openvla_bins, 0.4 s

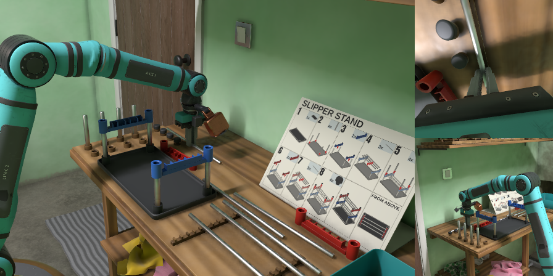R -59 16 1526, -3 91 41, 81 -22 55, 11. Base. Camera 671, 2 -91 -41

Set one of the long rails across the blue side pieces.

126 100 104 129 128 129 1 128 128 128
